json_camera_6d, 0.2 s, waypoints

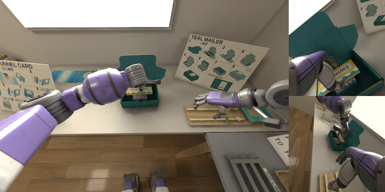R 275 71 432, 0 60 80, -80 -48 36, 68, tips 15 5 125, 21 88 125, 4 88 125, -12 89 122. L -20 -38 562, 0 59 80, 7 80 -59, 45, tips 15 -15 125, 21 -75 126, 4 -76 126, -12 -76 121. Base. Camera 1329, 0 -59 -80
{"right": {"position": [0.275, 0.071, 0.432], "rotation": [-0.596, 0.646, -0.477, -0.803, -0.478, 0.357], "gripper": 0.068, "thumb": [0.015, 0.005, 0.125], "index": [0.021, 0.088, 0.125], "middle": [0.004, 0.088, 0.125], "ring": [-0.012, 0.089, 0.122]}, "left": {"position": [-0.020, -0.038, 0.562], "rotation": [0.998, -0.053, 0.040, 0.066, 0.802, -0.594], "gripper": 0.045, "thumb": [0.015, -0.015, 0.125], "index": [0.021, -0.075, 0.126], "middle": [0.004, -0.076, 0.126], "ring": [-0.012, -0.076, 0.121]}, "base": [0.000, 0.000, 0.000]}

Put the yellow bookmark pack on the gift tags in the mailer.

{"right": {"position": [0.275, 0.071, 0.433], "rotation": [-0.596, 0.646, -0.476, -0.803, -0.478, 0.356], "gripper": 0.069, "thumb": [0.015, 0.005, 0.124], "index": [0.021, 0.089, 0.125], "middle": [0.004, 0.088, 0.125], "ring": [-0.012, 0.089, 0.122]}, "left": {"position": [-0.020, -0.038, 0.562], "rotation": [0.998, -0.053, 0.036, 0.064, 0.800, -0.596], "gripper": 0.031, "thumb": [0.017, -0.030, 0.122], "index": [0.020, -0.067, 0.124], "middle": [0.004, -0.071, 0.125], "ring": [-0.012, -0.074, 0.121]}, "base": [0.000, 0.000, 0.000]}
